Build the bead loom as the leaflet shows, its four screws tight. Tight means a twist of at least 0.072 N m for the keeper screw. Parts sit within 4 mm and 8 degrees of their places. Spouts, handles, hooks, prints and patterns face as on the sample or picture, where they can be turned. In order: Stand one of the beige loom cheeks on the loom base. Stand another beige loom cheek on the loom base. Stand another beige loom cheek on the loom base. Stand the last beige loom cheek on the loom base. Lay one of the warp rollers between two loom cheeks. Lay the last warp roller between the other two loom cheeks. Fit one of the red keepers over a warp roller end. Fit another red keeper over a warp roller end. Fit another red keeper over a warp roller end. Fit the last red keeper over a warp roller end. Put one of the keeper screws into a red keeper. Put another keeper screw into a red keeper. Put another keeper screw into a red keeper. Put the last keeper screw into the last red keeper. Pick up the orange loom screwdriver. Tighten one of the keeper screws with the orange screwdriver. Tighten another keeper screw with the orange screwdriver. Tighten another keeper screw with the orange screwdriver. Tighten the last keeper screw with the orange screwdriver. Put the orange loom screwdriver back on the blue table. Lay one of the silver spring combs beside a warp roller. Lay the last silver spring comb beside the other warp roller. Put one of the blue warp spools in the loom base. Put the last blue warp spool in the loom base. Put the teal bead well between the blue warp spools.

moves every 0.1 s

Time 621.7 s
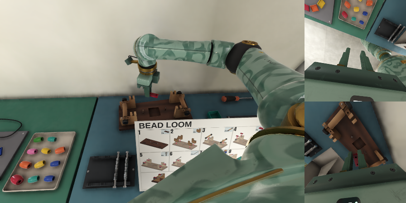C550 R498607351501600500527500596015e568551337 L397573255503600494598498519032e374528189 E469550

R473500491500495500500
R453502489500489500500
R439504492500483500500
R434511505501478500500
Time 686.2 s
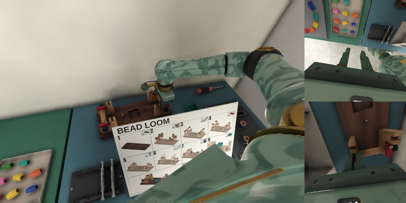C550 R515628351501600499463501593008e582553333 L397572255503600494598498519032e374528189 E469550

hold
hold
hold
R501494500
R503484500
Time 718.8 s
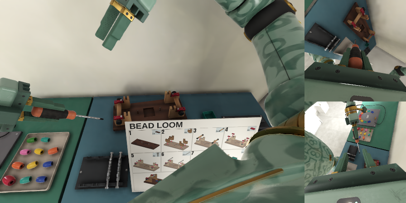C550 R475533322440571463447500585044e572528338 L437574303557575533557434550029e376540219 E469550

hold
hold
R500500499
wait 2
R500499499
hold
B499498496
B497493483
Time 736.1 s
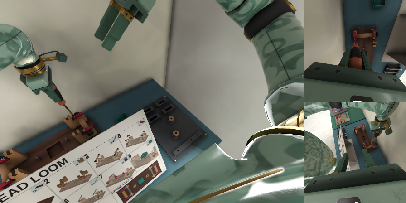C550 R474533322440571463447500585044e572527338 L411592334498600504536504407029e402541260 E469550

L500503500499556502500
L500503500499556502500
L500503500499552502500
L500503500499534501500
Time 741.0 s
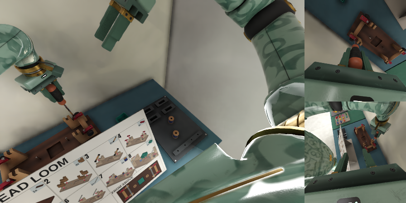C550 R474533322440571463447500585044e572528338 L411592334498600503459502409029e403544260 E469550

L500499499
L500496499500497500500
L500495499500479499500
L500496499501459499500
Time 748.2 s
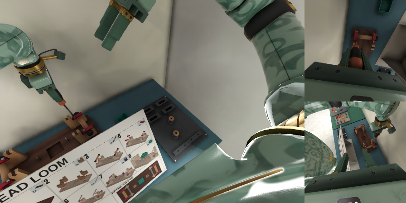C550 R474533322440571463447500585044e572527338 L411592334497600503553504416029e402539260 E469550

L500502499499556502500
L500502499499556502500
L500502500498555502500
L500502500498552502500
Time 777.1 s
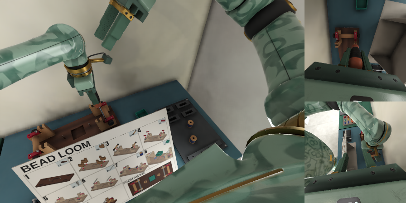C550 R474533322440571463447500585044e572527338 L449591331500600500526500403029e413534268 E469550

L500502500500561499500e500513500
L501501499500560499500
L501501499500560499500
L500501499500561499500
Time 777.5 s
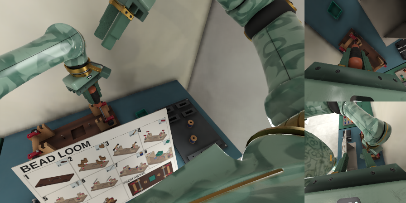C550 R474532321440571463447500585044e572527338 L449591331500600500453500412029e414539268 E469550

L500502500500561499500
L500501500500561500500
L500501499500561500500
L500501499500561499500
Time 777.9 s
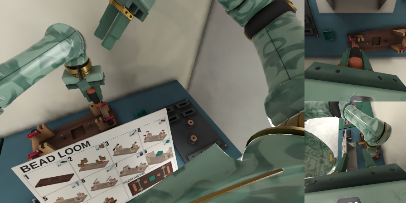C550 R474532321440571463447500585044e572527338 L449591331500600500402500478029e415545268 E469550

L500501499500560499500
L500501499500560500500
L500501499500557500500
L500501499500537500500
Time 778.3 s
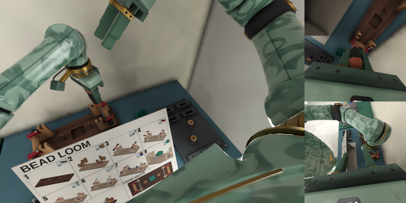C550 R474532321440571463447500585044e572527338 L449591331500600500419500558029e417550267 E469550

L500501499500515500500
hold
hold
L500498500
L500495500500496500500
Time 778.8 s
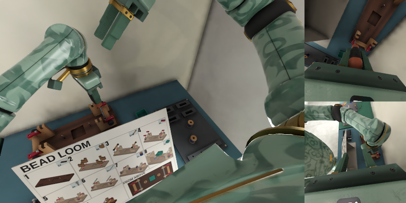C550 R474532321440571463447500585044e572527338 L449591331500600500427500568029e417551267 E469550

L500494500500477500500
L500496500500455500500
L499499500500443500500
L499499499500441500500
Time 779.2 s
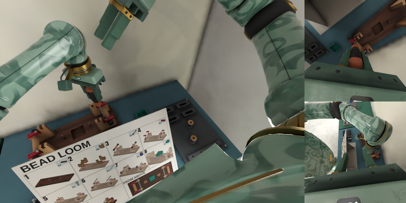C550 R474532321440571463447500585044e572527338 L449590331500600500402500521029e416547268 E469550

L499499499500441500500
L500499499500441500500
L500499500500440500500
L500499500500440500500
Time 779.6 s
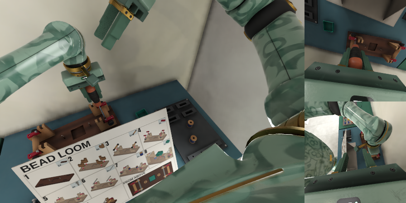C550 R474532321440571463447500585044e572527338 L449590331500600500414500449029e414541268 E469550

L500499499500440500500
L500499499499441500500
L500499499499441500500
L500499499500441500500
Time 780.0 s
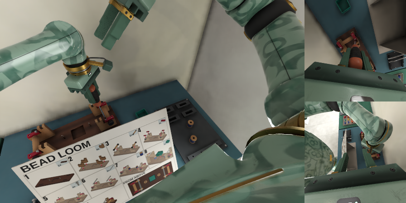C550 R474532321440571463447500585044e572527338 L449590331501600500493500400029e414535268 E469550

L500499499500440500500
L500499499500440500500
L500499499499441500500
L501499499499441500500
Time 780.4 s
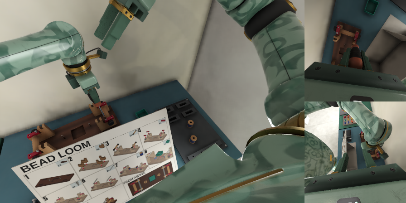C550 R474532321440571463447500585044e572527338 L449590331501600500571500429029e414529268 E469550

L500499500500440500500
L500499499500440501500e505482501
L500499499500441500500
L501499499500441500500
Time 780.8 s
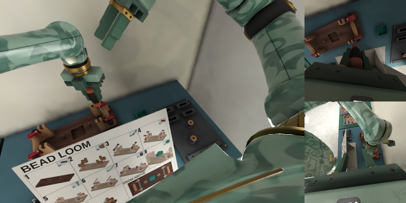C550 R474533321440571463447500585044e572527338 L449590331500600500600500497029e415523268 E469550

L501499499500441500500
L500499500499445500500e510482500
L500503500500464500500
L500506500500490500500
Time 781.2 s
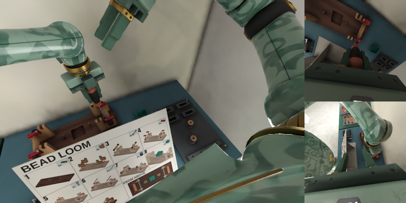C550 R474533322440571463447500585044e572527338 L449591331500600500569499572029e418517268 E469550

L500505499500522500500
L500502499500545500500
L500502499500557500500
L500502499500561499500
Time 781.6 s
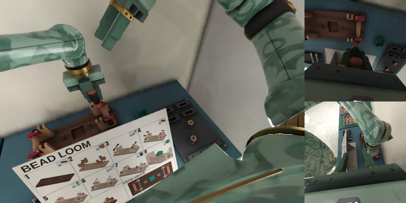C550 R474533322440571463447500585044e572527338 L449592331500600500596500530029e416522268 E469550

L500502500500561499500
L500502500500561499500
L500502500500561499500
L500502499500561499500
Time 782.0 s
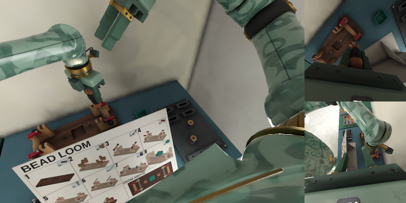C550 R474533322440571463447500585044e572527338 L449592331500600500585500447029e414529268 E469550

L500502499501561499500e496513499
L500502499501561499500
L500502500500560499500
L501502500500560500500
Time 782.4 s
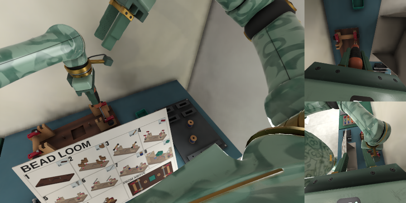C550 R474533322440571463447500585044e572527338 L449592331500600500515500401029e413534268 E469550

L501502500500561499500
L500502499500561499500
L500502499500561499500
L500502499500561499500
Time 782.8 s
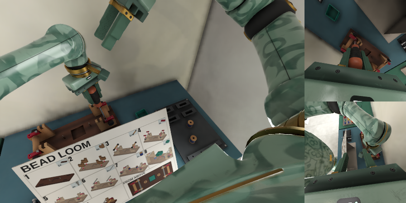C550 R474533322440571463447500585044e572527338 L449592331500600500444500417029e414540268 E469550

L500501500500561499500
L500501500500561499500
L500501499500561500500
L501501499500560500500
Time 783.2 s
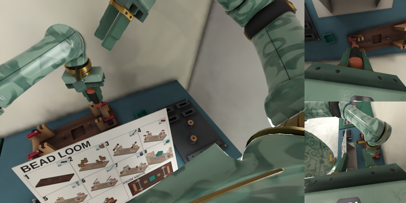C550 R474533321440571463447500585044e572527338 L449592331500600500401500489029e415546267 E469550

L500501499500560500500
L500501499500557499500
L499501499500537499500
L500501499500515500500
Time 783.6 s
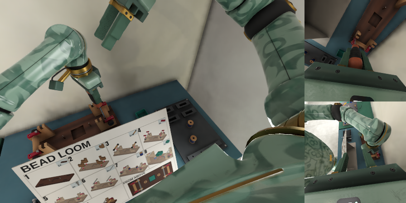C550 R474533322440571463447500585044e572527338 L449592331500600500425500566029e417550267 E469550

L500501500500504500500
hold
hold
L500498499
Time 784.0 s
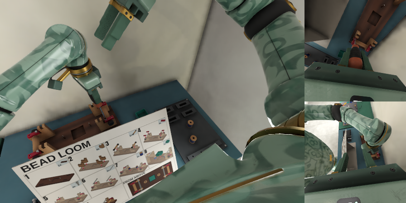C550 R474533322440571463447500585044e572527338 L449592331500600500427500568029e417550268 E469550

L500495499500496500500
L500494499500476500500
L499497499500455500500
L499498500500443500500
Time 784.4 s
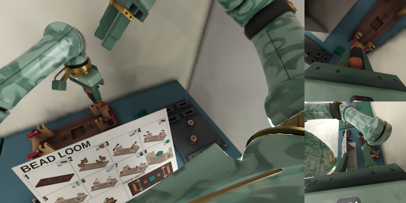C550 R474533321440571463447500585044e572527338 L449591331500600500413500550029e416548267 E469550

L500499500500441500500
L500499500500441500500
L500499499500441500500
L500499499500440500500
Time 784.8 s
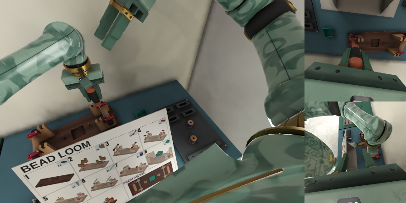C550 R474533321440571463447500585044e572527338 L449590331501600500409501458029e414542267 E469550

L500499499500440501500
L500499499499441500500
L500499500499441500500
L499499500500441500500
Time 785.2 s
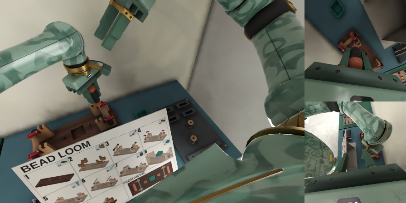C550 R474533321440571463447500585044e572527338 L449590331501600500472500404029e413536268 E469550

L500499499500441501500
L500499499500440500500
L501499499500440500500e502483501
L500499499500441500500
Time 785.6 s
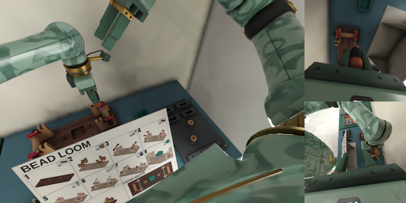C550 R474533321440571463447500585044e572527338 L449590331500600500555500416029e414530268 E469550

L500499499500441500500
L500499499499440500500
L500499499499440500500
L500499500500441500500e506480500
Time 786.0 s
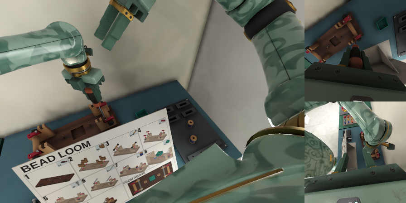C550 R474533322440571463447500585044e572527338 L449590331500600500599500487029e415524268 E469550

L501499499500441500500
L500499499500441501500
L500499499500445501500
L500503500500464500500
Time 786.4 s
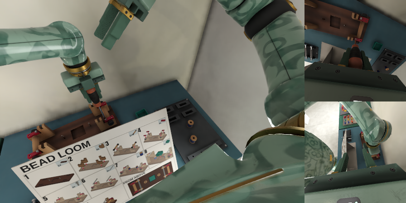C550 R474532321440571463447500585044e572527338 L449590331500600500577500564029e418516268 E469550

L500506499500490500500
L500505499500521500500
L500502499500545500500
L500502500500558499500
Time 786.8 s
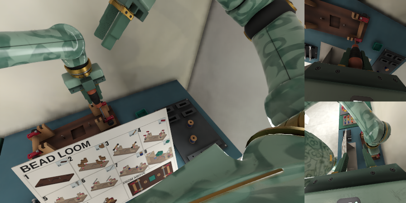C550 R474532321440571463447500585044e572527338 L449591331500600500582500557029e417519268 E469550

L500502500500561499500e493516499
L500502500500561499500
L500502499500561499500
L500502499500561499500
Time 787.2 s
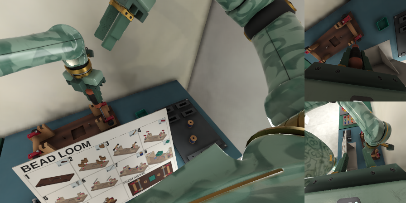C550 R474533322440571463447500585044e572527338 L449592331500600500597500476029e415526268 E469550

L500502499500561499500
L500502500500560499500
L501502500500560499500
L501502499500561499500
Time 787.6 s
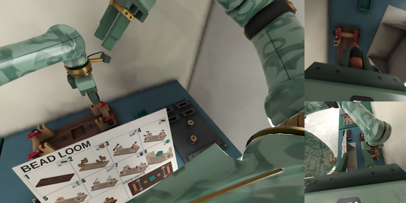C550 R474533322440571463447500585044e572527338 L448592331500600500536500407029e414533268 E469550

L501502499500561499500e499514499
L500502499500561499500
L500502499500561499500
L500502499500561499500
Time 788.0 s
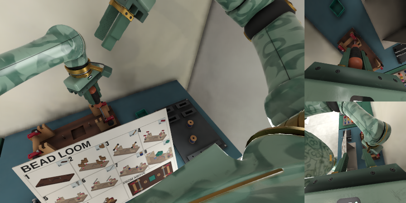C550 R474533322440571463447500585044e572527338 L449592331500600500453500412029e413538268 E469550

L500502499500560500500
L501502499500560500500
L500502499500561500500
L500502499499561499500
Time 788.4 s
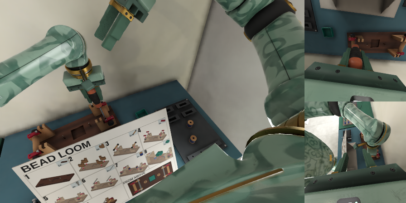C550 R474533322440571463447500585044e572527338 L449592331500600501403500478029e414544267 E469550

L500501499499561499500
L500501499500561500500
L500501499500557500500
L500501499500537500500
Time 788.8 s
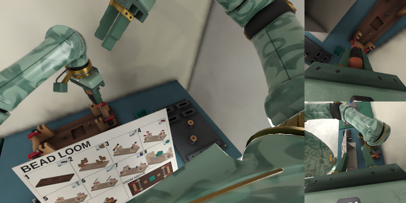C550 R474533322440571463447500585044e572527338 L449592331500600500413500550029e416549267 E469550

hold
hold
hold
L499498500
L499495500499497500500
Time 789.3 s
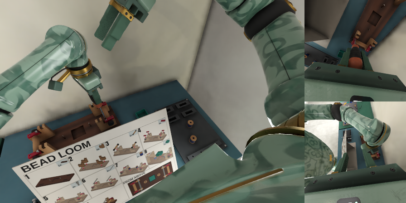C550 R474533322440571463447500585044e572527338 L449592331500600500426500568029e416550267 E469550

L499495500499477500500
L500497499500455500500
L500498499500443500500
L500499499500441500500
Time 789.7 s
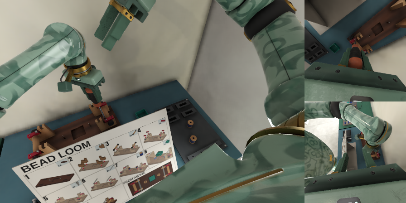C550 R474533322440571463447500585044e572527338 L449591331501600500402501521029e415546267 E469550

L500499500500440501500
L500499500500440501500
L500499500500441500500
L500499499500441500500
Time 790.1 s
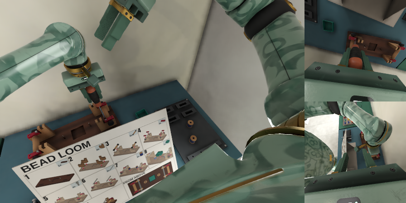C550 R474533322440571463447500585044e572527338 L449591331500600500420500440029e414540268 E469550

L500499499500441500500
L500499499500440500500
L500499499500440500500e499482500
L500499499499441500500
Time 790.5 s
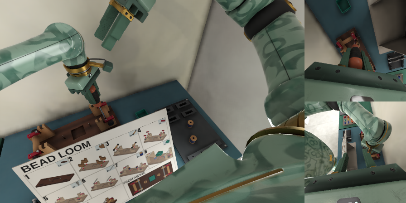C550 R474533322440571463447500585044e572527338 L449591331500600500494500400029e413534267 E469550

L500499499499441500500
L500499500500440500500
L500499499500440501500
L500499499500441500500
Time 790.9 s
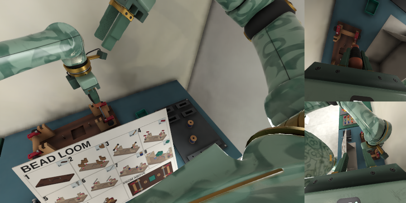C550 R474533322440571463447500585044e572527338 L448591331500600500571500430029e414528268 E469550

L500499499500441500500
L501499499499441500500e506482500
L501499500499440500500
L500498500500440500500
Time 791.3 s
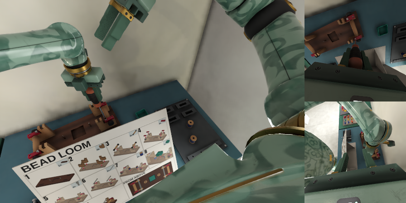C550 R474533322440571463447500585044e572527338 L449591331501600500600500508029e416521268 E469550

L500499499500441501500
L500500499500445501500
L500503499500465500500
L500505500500486500500e498504499
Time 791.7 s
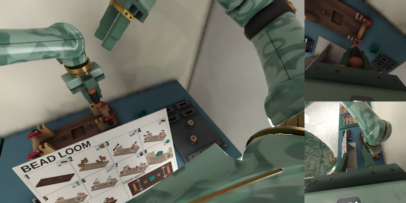C550 R474533322440571463447500585044e572527338 L449591331500600500569500572029e419516268 E469550

L500505499e497509501
Le498505500
L500502499
hold
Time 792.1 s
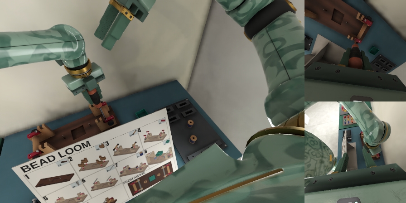C550 R474532322440571463447500585044e572527338 L449592331500600500567500574029e418518268 E469550

L500502499500504500500
L500502499500524500500
L500502500500546499500
L500502500500558499500
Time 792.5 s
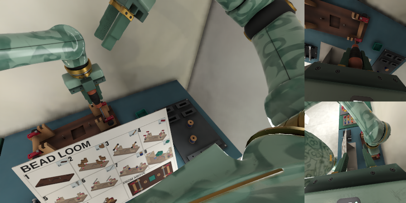C550 R474533322440571463447500585044e572527338 L449592331500600500587500549029e416520268 E469550

L500502500500560499500
L500502500500561499500e495515499
L500502500500561499500
L500502499500561499500
